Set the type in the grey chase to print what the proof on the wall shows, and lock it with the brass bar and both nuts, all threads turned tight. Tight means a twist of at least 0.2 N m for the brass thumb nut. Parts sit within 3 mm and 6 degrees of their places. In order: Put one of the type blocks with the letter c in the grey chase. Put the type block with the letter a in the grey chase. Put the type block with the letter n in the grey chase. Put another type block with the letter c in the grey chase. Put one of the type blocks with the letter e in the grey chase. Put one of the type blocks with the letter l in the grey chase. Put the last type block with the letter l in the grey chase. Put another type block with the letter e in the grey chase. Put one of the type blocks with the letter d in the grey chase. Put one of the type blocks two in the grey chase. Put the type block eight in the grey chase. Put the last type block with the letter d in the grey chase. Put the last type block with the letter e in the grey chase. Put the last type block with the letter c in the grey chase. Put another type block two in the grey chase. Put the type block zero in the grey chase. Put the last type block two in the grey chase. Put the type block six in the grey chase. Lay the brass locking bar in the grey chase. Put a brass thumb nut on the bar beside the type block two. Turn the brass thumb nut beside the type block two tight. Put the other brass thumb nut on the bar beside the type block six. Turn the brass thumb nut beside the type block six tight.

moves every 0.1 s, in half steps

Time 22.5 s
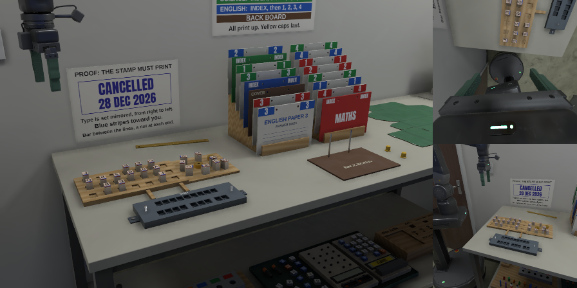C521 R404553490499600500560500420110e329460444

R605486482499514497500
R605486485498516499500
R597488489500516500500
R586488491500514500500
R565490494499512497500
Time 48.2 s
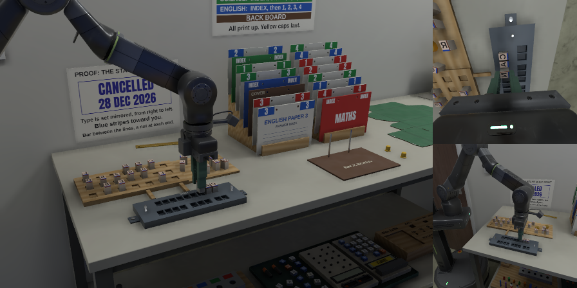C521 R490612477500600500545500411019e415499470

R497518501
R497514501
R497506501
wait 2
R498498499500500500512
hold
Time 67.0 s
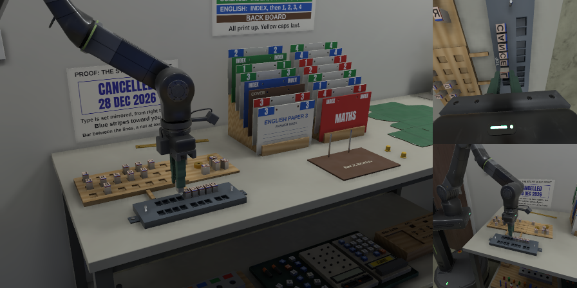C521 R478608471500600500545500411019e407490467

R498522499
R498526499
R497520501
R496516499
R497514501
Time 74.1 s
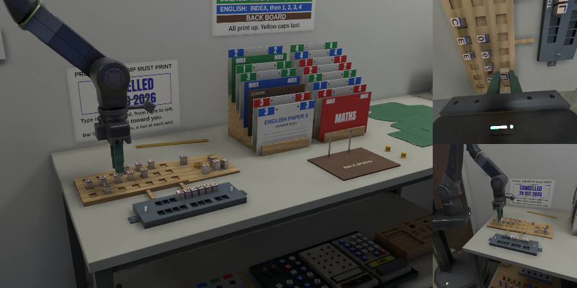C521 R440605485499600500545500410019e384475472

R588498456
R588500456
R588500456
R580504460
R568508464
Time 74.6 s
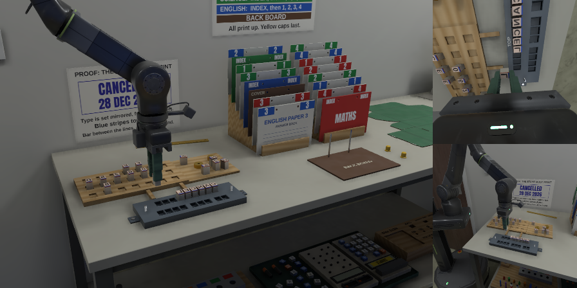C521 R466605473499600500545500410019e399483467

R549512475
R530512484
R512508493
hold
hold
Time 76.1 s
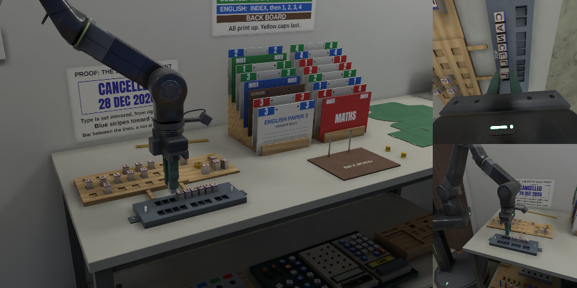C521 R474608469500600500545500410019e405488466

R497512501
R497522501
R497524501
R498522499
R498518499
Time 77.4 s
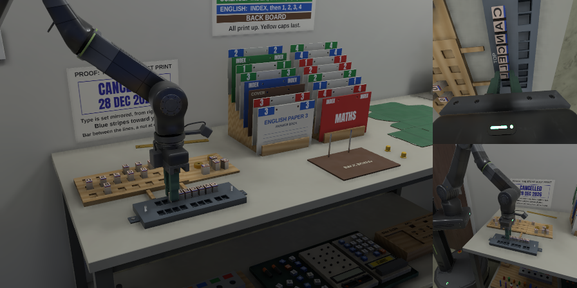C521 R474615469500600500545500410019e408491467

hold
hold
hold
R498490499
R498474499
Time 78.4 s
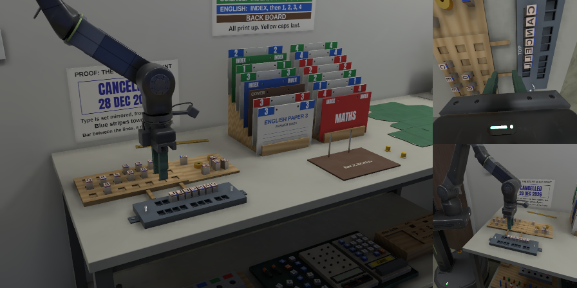C521 R465607484500600500545499410031e399485472

R445498584
R444498585
R443498587
R446500582
R453504572
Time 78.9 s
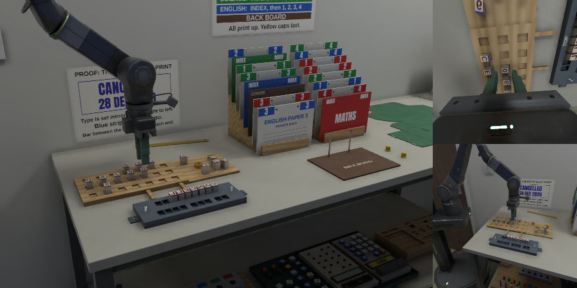C521 R451608506500600499545499410031e390483483

R463510557
R474516538
R485516521
R493508507
hold
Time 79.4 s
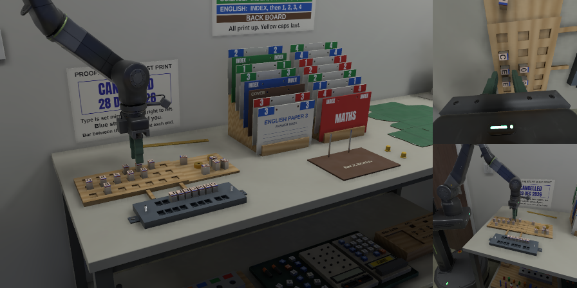C521 R446611514500600500544500410031e388484489

hold
hold
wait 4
R499510497
R499520497
R500522500
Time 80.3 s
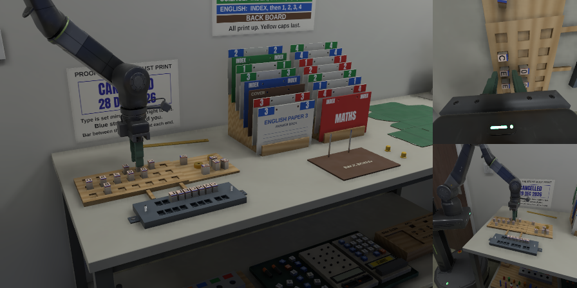C521 R446614514500600500545500410031e389485489

R498514499
R498506499
hold
hold
R497498501500500500469
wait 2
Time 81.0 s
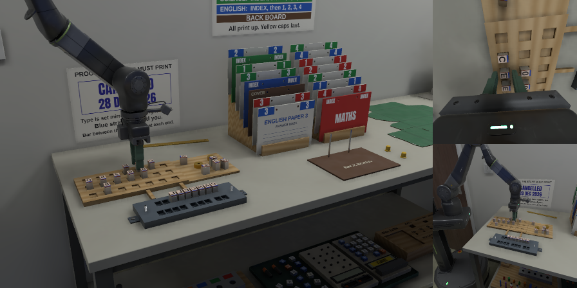C521 R446615514500600500545500410031e390486490

hold
hold
hold
R498496499
R498482499
R499466497
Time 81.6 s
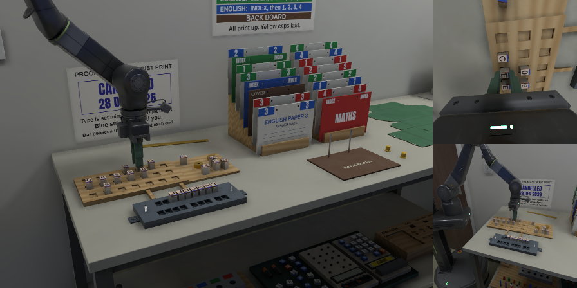C521 R446613514500600500545500410019e390486490

R500458493
R507458483
R519468458
R532480432
R538490419
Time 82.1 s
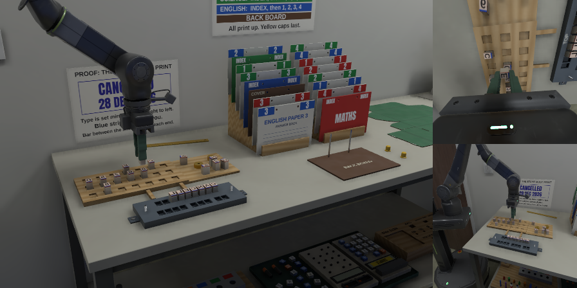C521 R451605503500600500545500410019e388481482

R541496419
R539498418
R539498418
R539498418
R539500418
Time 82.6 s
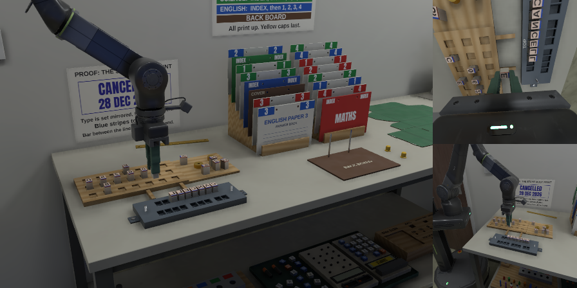C521 R463605481500600500545500410019e395482472

R536504423
R533508430
R523512448
R513514467
R505508486
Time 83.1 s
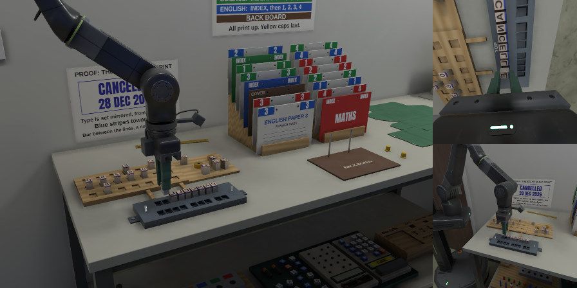C521 R470608467500600500545500410019e402485465

hold
R497498501
hold
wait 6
R496510499
R496522499501500498500
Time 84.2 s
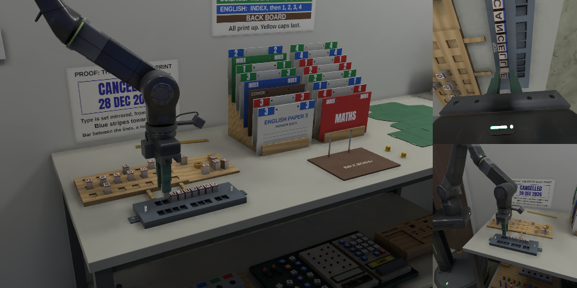C521 R470610467500600500545500410019e403486465

R496526499
R497520501
R497516501
R498514499
R498510499
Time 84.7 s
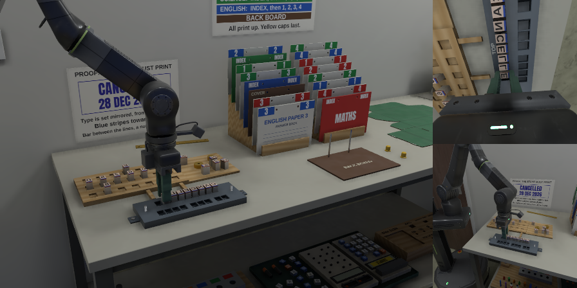C521 R470615467500600500545500410019e406489466

hold
R497498501
hold
R497498501500500500512
hold
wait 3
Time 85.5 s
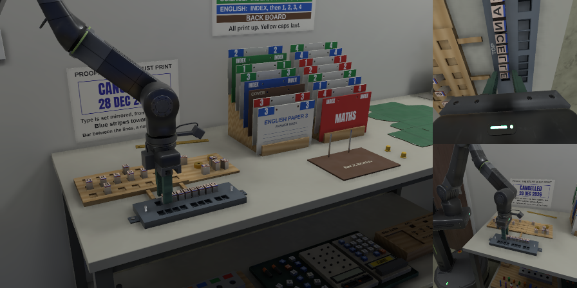C521 R470615467500600500545500410031e406489466

hold
R497496501
R497482501
R492466502
R468462512
R438466523
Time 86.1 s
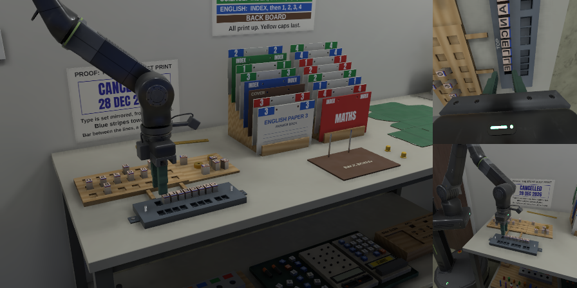C521 R466609469500600500545500410031e402485466

R414478533
R404490538
R400498540
R400498540
R397498541
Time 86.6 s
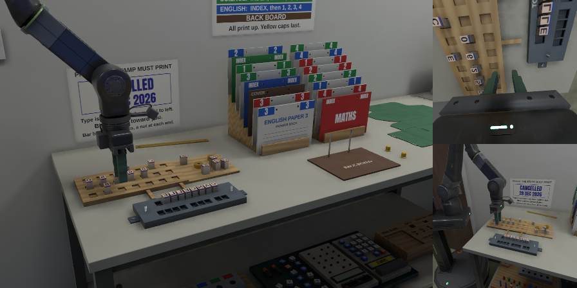C521 R440607479501600500545500410031e386476469

R398500539
R409502534
R425506529
R446514522
R467518513
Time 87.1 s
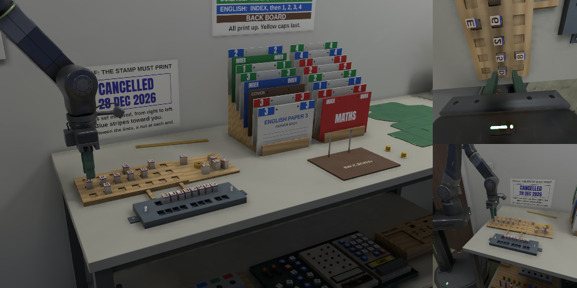C521 R420610487501600500545500410031e374471473

R484512506
R494504501
hold
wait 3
R500500500
hold
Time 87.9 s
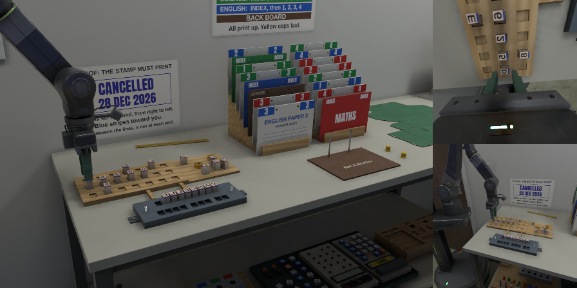C521 R419611487500600500545500410031e375472475

hold
hold
R498510499
R498522499
R498522499
R500514500
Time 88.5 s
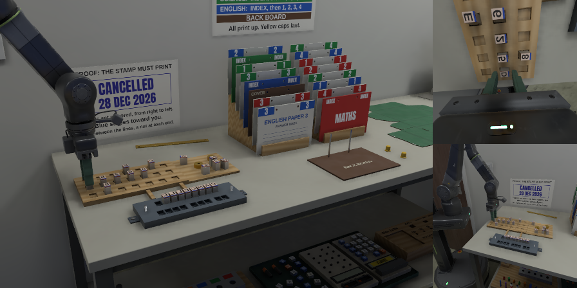C521 R419614487500600500545500410031e377474477

R498506499
hold
hold
R498500499500500500469
hold
hold
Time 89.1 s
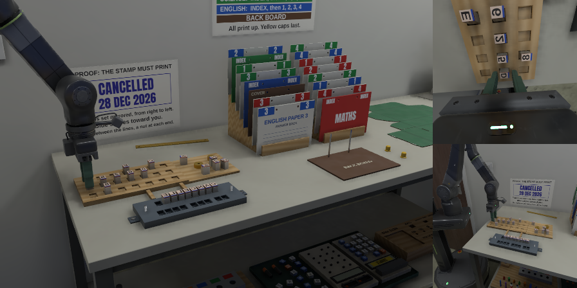C521 R419615487500600500545500410031e378474477

R500498500
hold
hold
R498496499
R498482499
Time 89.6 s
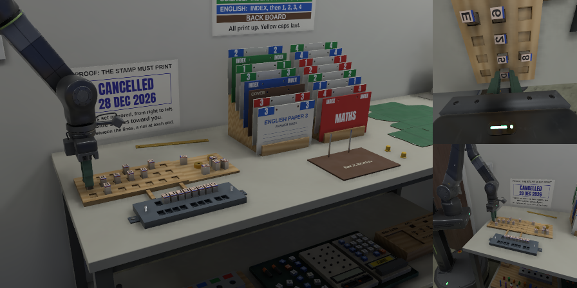C521 R419615487500600500545500410019e378474477

R498466499
R502458497
R515458493
R541468479
R566480467
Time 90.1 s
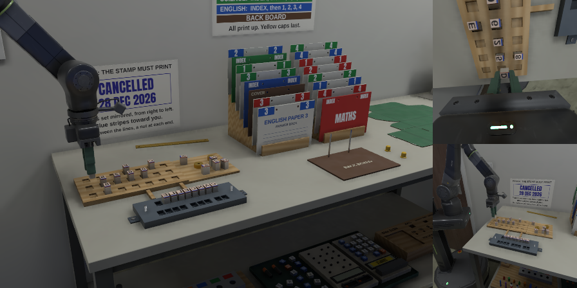C521 R423606485500600500545500410019e373470471

R578492461
R579498459
R579500459
R580498460
R580498460
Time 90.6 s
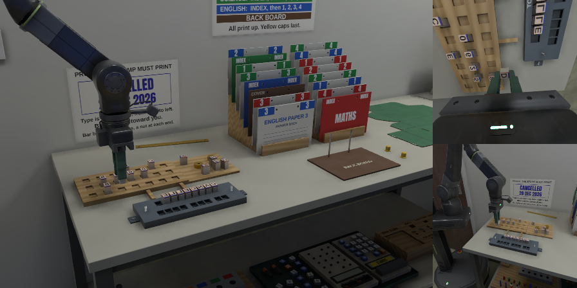C521 R445605475500600500545500410019e386475467

R578500461
R574504463
R567508466
R549512475
R530514484
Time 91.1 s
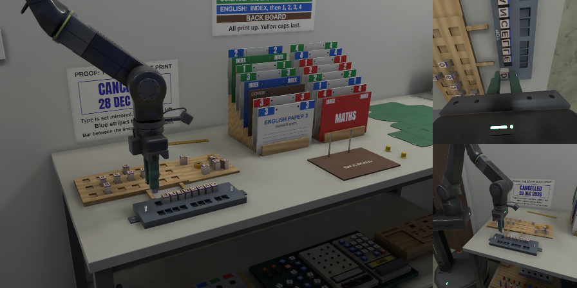C521 R464607466500600500545500410019e399482464

R512508493
R501502498
hold
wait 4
R494496501
hold
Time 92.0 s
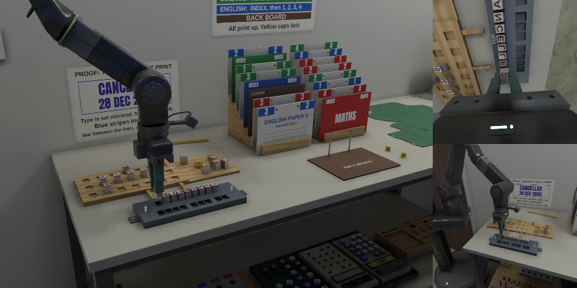C521 R466608465500600500545500410019e400484464

R497498501
hold
R498500499
R496510499
R496522499
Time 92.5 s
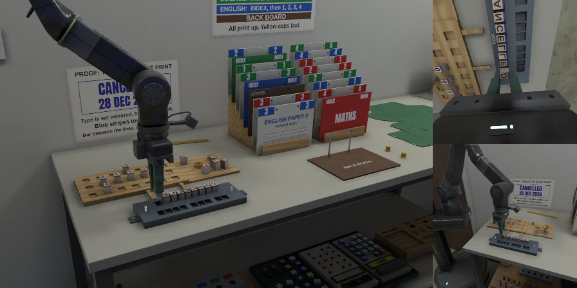C521 R466609465500600500545500410019e401484464

R497526501
R498522499
R497518501
R497514501
R497508501
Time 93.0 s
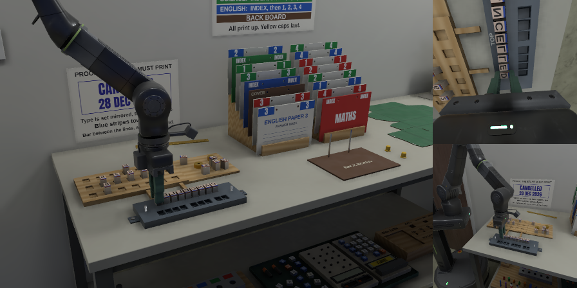C521 R466615465500600500545500410019e404487465

hold
hold
R498498499500500500512
hold
hold
hold
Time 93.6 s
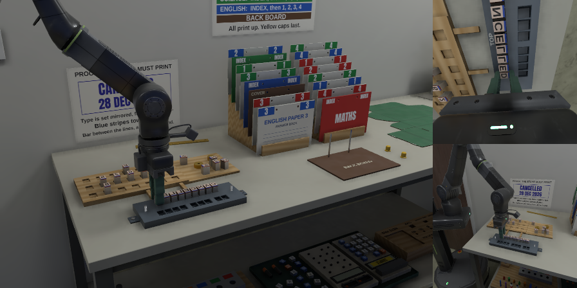C521 R466615465500600500545500410024e404487465

hold
hold
R497496501
R497482501
R499466504500502500500
R512460528500522500500
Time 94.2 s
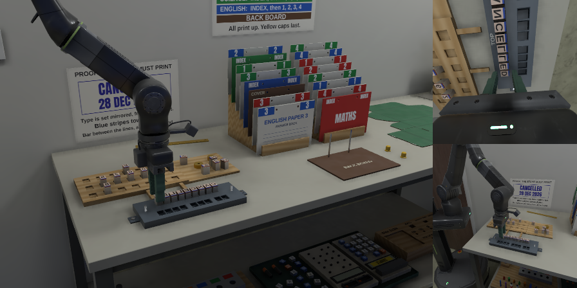C521 R466612465500600500544500410031e403486464

R528466555500542500500
R537480574498550499500
R541492579498552499500
R541496579501554498500
R539498578501554498500
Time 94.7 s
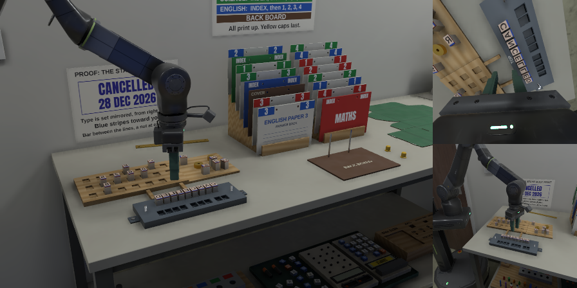C521 R476607484500600499501499400031e405490473

R539498578501552498500
R541498579501552498500
R542498577501552498500
R539498578500552500500
R539498578500552500500
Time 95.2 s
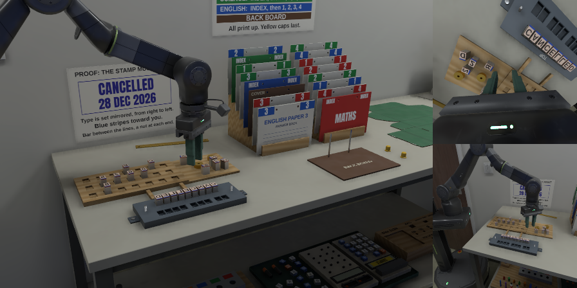C521 R487607505500600499454499411031e410501484

R539500578501552498500
R537502574501552498500
R534506567501552498500
R524512550501546498500
R515516532501536498500
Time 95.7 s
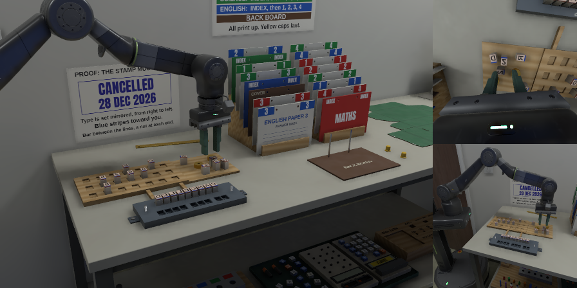C521 R497609523500600499418500442031e416515494

R505510513501520498500
hold
hold
R498498499500500500500
hold
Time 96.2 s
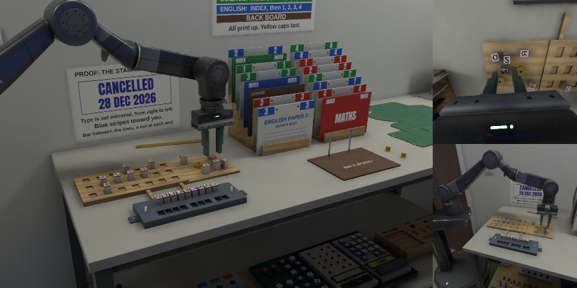C521 R498611525500600500414500450031e417517495

hold
R497508501
R497518501
R497522501
R498514499500500500469
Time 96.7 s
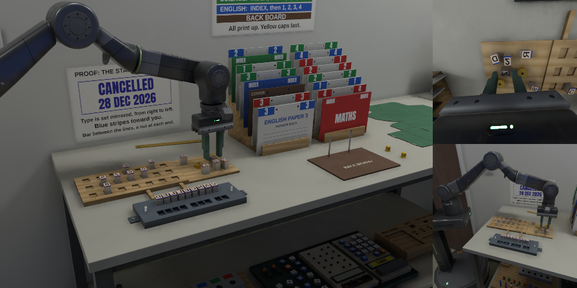C521 R498614525500600500414500450031e418519496

R497506498
hold
hold
hold
hold
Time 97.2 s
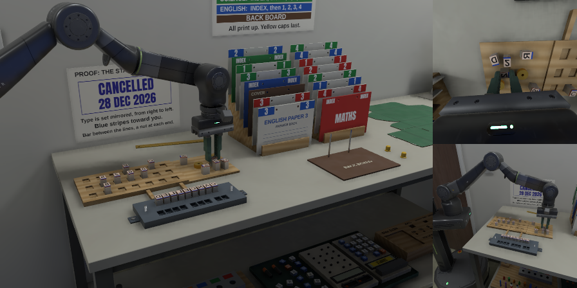C521 R498615525500600500414500450019e418519496

R497496501
R497482501
R498466499
R498456492
R501456481500498500500
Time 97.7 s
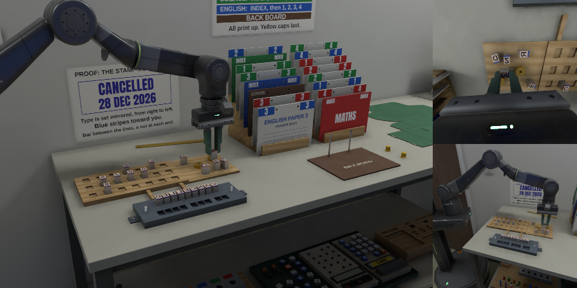C521 R498608524500600500414500450019e417516495

R503466453500476500500
R506480427500452500500
R509488412502436501500
R510494407500426500500
R508498406500422500500
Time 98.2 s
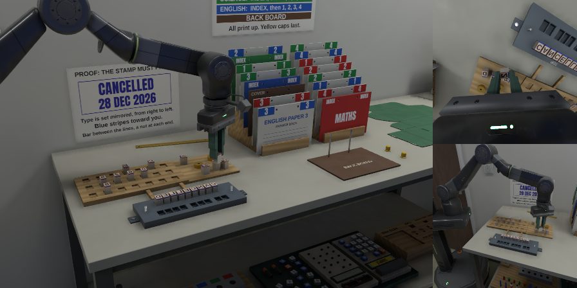C521 R501605503500600500450500413019e418509484

R508498406500422500500
R510498407500422500500
R509498409498422499500
R508504414498422499500
R507508422500426500500
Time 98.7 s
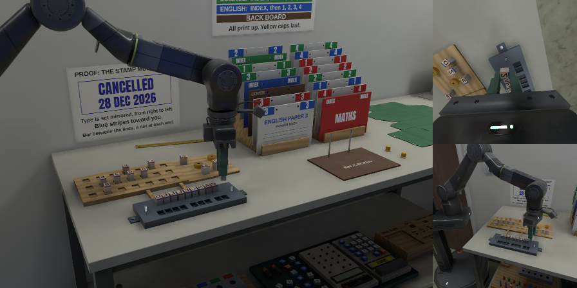C521 R504605479500600500520500402019e420506472

R505512443500440500500
R502514465498458499500
R499508484498478499500
hold
hold
R497498501500500500500
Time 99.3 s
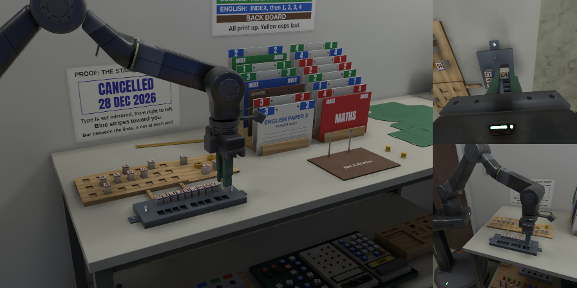C521 R505608472500600500545500411019e422507468

hold
hold
R497510501
R497522498
R497526498
R498520499
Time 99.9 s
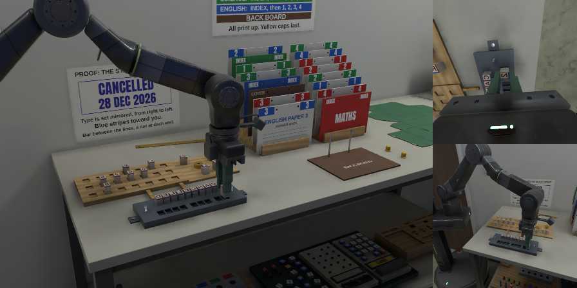C521 R505613472500600500545500411019e423509468

R497516501
R497514501
R497508501
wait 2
R497498501500500500512
hold
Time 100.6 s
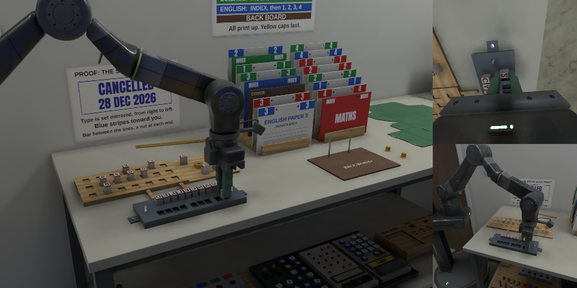C521 R505615472500600500545500411019e424510468

hold
hold
R498490499
R498474499
R480462501
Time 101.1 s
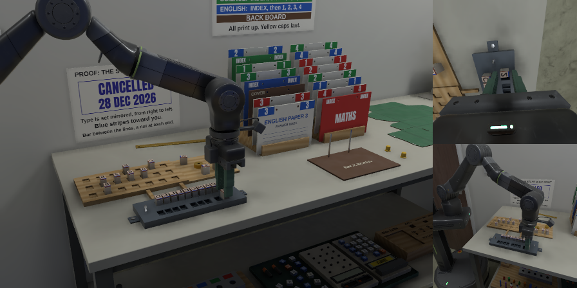C521 R505613472500600500545500411031e423510468

R448462505
R420470511
R407484512
R402494513
R400498512
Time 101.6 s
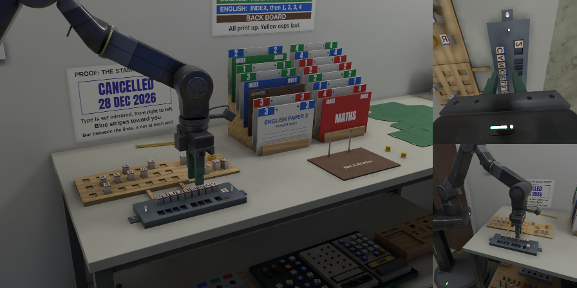C521 R485607475501600500545500411031e410494469

R399498513
R399498513
R400498512
R400498512
R400498512
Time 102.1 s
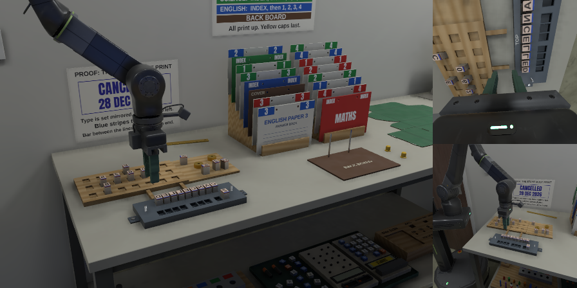C521 R459607478501600500545500411031e395481470

R400498512
R404500512
R413504511
R429510508
R451516505
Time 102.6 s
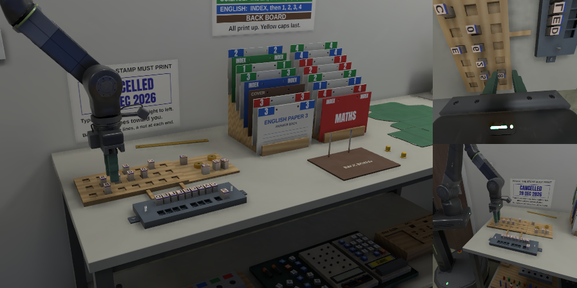C521 R435609481501600500545500410031e382474471

R473516504
hold
hold
R498498499
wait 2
R498510499
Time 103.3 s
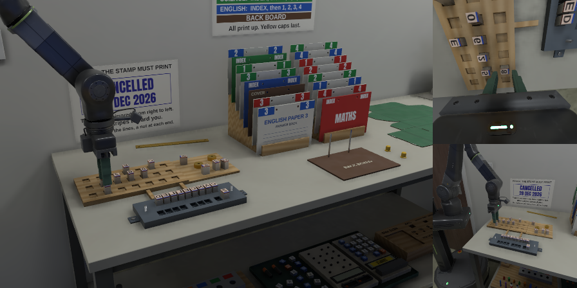C521 R432611481500600500545500411031e382474472

R498522499
R498522499
R497514501
R497506501
hold
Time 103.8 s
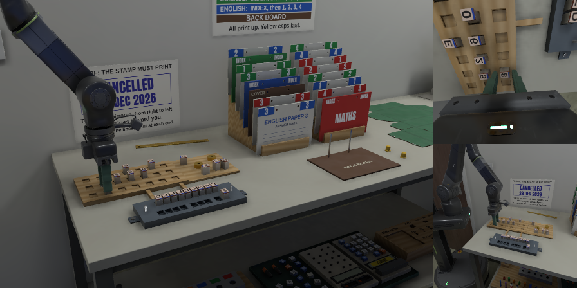C521 R432615481500600500545500410031e385477474

hold
R498500499500500500469
hold
hold
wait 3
R498496499
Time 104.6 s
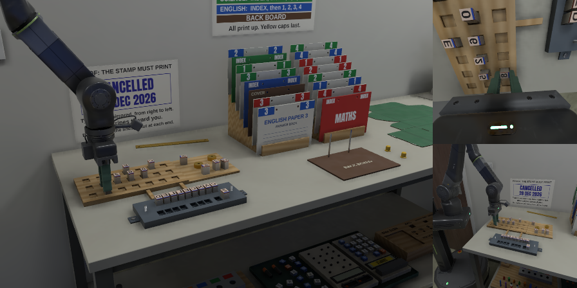C521 R432615481500600500545500410019e386477474

R498482499
R498466499
R504456498
R517456497
R543468493
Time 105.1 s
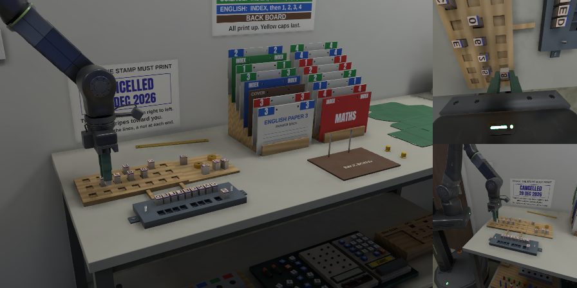C521 R433608481500600500545500410019e381473470

R573482489
R595492485
R603496483
R605498482
R605498482
